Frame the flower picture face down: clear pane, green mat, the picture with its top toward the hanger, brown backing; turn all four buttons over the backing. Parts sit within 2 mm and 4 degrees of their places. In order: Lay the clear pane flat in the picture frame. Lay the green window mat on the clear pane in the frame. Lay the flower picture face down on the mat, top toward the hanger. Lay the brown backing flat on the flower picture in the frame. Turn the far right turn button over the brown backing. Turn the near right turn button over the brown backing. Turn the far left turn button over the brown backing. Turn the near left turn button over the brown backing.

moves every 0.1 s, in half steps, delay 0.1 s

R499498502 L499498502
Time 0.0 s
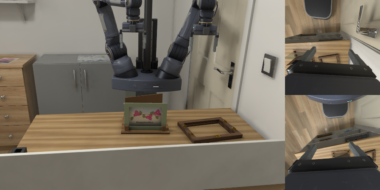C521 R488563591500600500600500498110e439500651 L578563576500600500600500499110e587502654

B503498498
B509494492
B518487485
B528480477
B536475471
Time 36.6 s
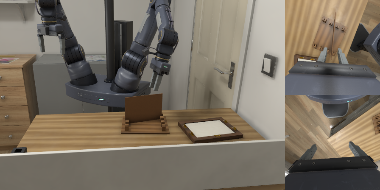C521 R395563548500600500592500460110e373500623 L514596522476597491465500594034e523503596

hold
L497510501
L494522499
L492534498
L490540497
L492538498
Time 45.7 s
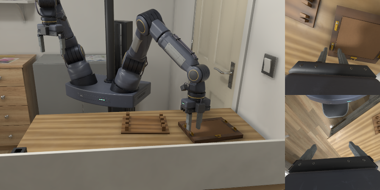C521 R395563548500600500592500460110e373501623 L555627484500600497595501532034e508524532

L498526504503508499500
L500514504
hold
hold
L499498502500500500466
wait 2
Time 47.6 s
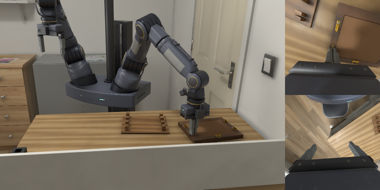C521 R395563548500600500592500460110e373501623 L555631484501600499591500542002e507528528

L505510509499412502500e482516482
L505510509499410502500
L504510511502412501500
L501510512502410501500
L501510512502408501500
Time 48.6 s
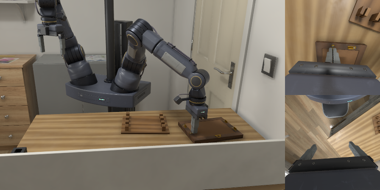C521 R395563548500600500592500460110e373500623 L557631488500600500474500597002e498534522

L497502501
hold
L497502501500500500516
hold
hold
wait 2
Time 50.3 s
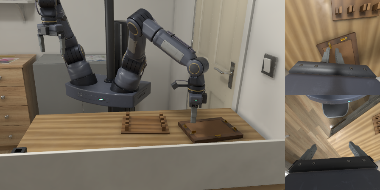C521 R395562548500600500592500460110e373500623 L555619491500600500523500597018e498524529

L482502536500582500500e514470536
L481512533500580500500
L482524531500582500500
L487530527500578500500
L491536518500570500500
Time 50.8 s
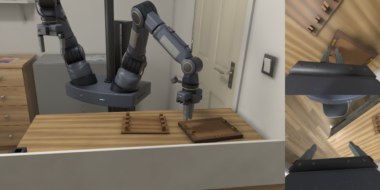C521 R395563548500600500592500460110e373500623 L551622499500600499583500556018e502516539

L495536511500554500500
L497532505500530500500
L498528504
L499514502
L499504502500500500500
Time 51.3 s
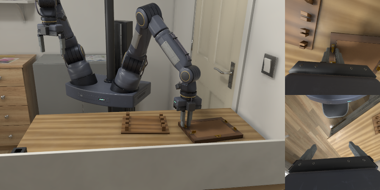C521 R395563548500600500592500460110e373500623 L550631501500600500596500526018e507518538

hold
hold
L501498503500500500482
hold
L498498504
hold
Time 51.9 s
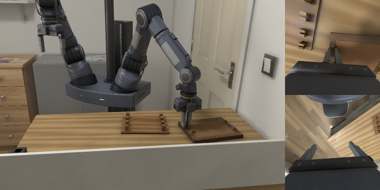C521 R395563548500600500592500460110e373500623 L550631501500600500597500526004e507518537

hold
L499500502
L499504502500496500500
L501506503500484500500
L503508504500466500500
L504508504500442500500e483512480
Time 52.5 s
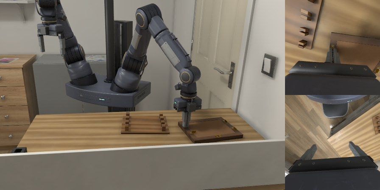C521 R395563548500600500592500460110e373500623 L550631501500600500594500533002e507518537

L505508507500420500500e476516477
L506508510500412500500e476516477
L506508510500410500500
L504508511500412500500
L503508513500410500500
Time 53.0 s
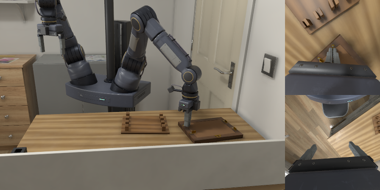C521 R395563548500600500592500460110e373500623 L552631503500600499542501591002e501522532

L501508512500410500500
L498508513500412500500
L497506510500428500500e474518480
L496502507500450500500
L498502504500474500500
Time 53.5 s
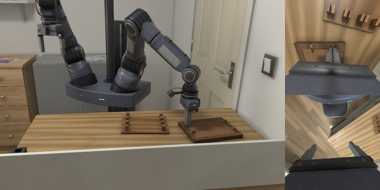C521 R395563548500600500592500460110e373500623 L553631505500600499479501598002e496524529

hold
hold
hold
L497502501500500500516
hold
hold
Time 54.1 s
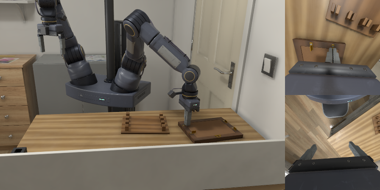C521 R395563548500600500592500460110e373500623 L553631505500600500473500596002e495525528

hold
L501496503
L501486503
L501476503500496500500
L504468502500482500500
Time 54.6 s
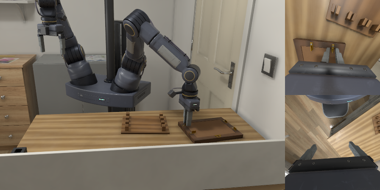C521 R395562548500600500592500460110e373500623 L553630505500600500471500596018e494524529

L513464500498464499500
L540466495500446500500
L566472492500434500500
L586480489499430502500
L597486488499432502500e557556466
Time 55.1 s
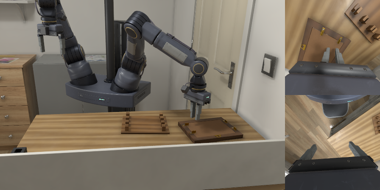C521 R395563548500600500592500460110e373500623 L563622503501600500434500575018e496527527

L602492488500436500500e567564468
L600496487498440499500e571564477
L599500489498438499500
L597506488498436499500
L588514490500432500500
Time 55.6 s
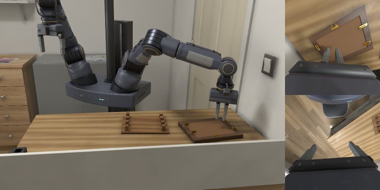C521 R395563548500600500592500460110e373500623 L592622499500600500402500520018e519547520

L571520491498432499500
L546526493498442499500
L523530498498454499500
L507528499498476499500
L502522501
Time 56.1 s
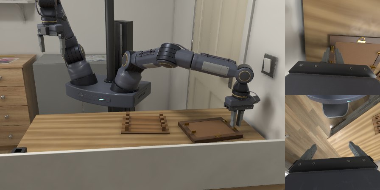C521 R395563548500600500592500460110e373500623 L604628497500600500403500475018e530557521

L499512502
L498504504501500498500
hold
hold
L499498502500500500482
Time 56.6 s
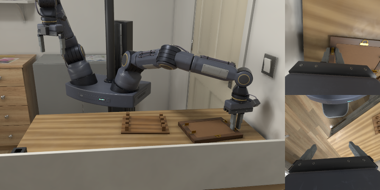C521 R395563548500600500592500460110e373500623 L604631497500600500404500474018e530558520

hold
hold
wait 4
L499500502
L499504502500502500500
L497506501500516500500
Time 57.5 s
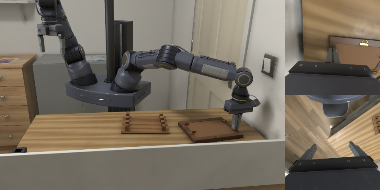C521 R395563548500600500592500460110e373500623 L604631497500600500403500474002e530559520

L496508500500534500500e497506496
L493508501500558500500e495500497
L490508502500580500500e494492499
L489508504499588502500e496492500
L490508506499590502500
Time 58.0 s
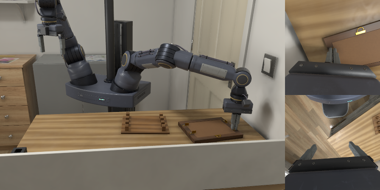C521 R395563548500600500592500460110e373500623 L602631497501600500402501521002e529557520

L490508506499590502500
L491508509500590500500
L493508510500590500500
L493508510500588500500e500488504
L496504509500570500500e501492503
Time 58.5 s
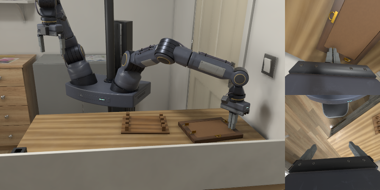C521 R395563548500600500592500460110e373500623 L600631498500600500448501585002e528552522

L496502507500548500500e501494503
L497502505500528500500e502498501
hold
hold
L499502502500500500516
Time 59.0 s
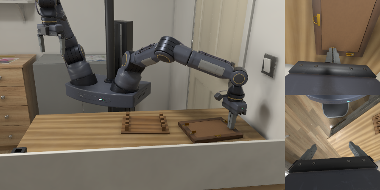C521 R395563548500600500592500460110e373501623 L600631499500600500475500597002e528551522

hold
hold
hold
hold
hold
L498494504
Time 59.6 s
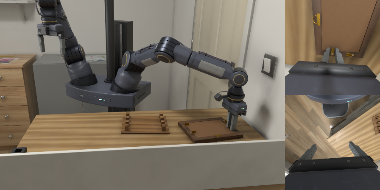C521 R395562548500600500592500460110e373501623 L600632499500600500475500597018e528551522

L498484504
L500472504500504500500
L499464506504524502500
L500462509505546503500
L498466517509562504500
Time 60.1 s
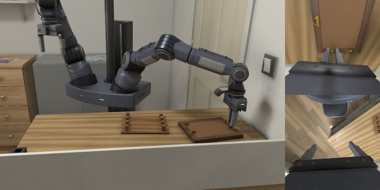C521 R395563548500600500592500460110e373501623 L600626500499600501487499599018e528548523

L498472526510574507500
L497480534511578510500
L496486536510578512500e504492506
L497496538508578511500e503494504
L498504537507576512500
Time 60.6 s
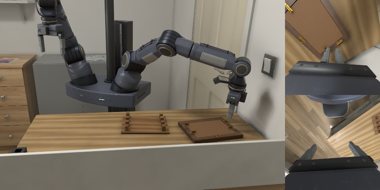C521 R395562548500600500592500460110e373500623 L599621507496599512552492585018e530545526

L498510537508578515500
L497516530508574515500
L497526521507566517500
L496532512506554514500
L499532506503532508500
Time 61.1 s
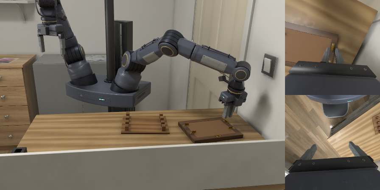C521 R395563548500600500592500460110e373500623 L599627514493597523595499531018e533546528

L498528504
hold
L499504502
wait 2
L499496502500500500482
hold
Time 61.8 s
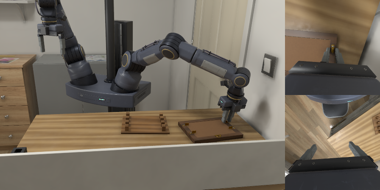C521 R395563548500600500592500460110e373500623 L599631514493597523597500526018e534548527

hold
hold
hold
L498498504
hold
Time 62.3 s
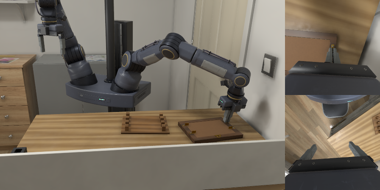C521 R395563548500600500592500460110e373500623 L599631514493597523597500526002e534548527

L498502504
L498506504500504500500
L496508503500516500500
L495510502500534500500e484496492
L492510503500558500500e475484492
L489510504500578500500e470470497
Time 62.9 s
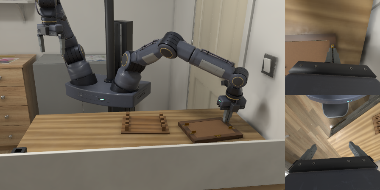C521 R395563548500600500592500460110e373500623 L598631514498597524600500510002e532547526

L488510505499588502500e471460506
L490510506499592502500
L489510508501592503500
L491510509502590501500
L493510510500590500500
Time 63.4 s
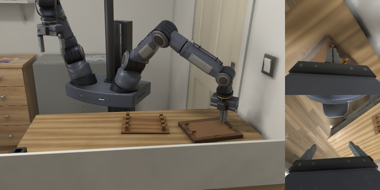C521 R395563548500600500592500460110e373500623 L596631515518597517571500430002e524533531

L495508511499588502500
L496506509501570503500
L498502508502548501500
L499502506502528501500
hold
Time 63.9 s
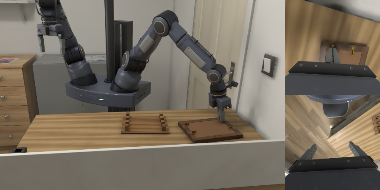C521 R395563548500600500592500460110e373500623 L595631517524597506527500404002e526525539

hold
L501500503500502500540
L501500503500502500540
L501498503500500500540
L499494502500500500540
L499484502500500500540e493494501
L496470503500500500540e488486505
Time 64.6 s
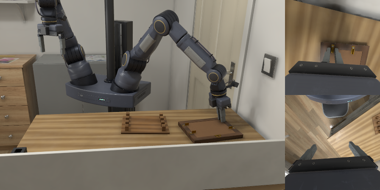C521 R396563548500600500592500460110e373500623 L595631517524597506525500403021e526525540

L492448507500500500540e483472521
L484430514500502500540e476458535
L467418526500500500540e465444554
L451418536500500500534e461436570
L447424539e466440579
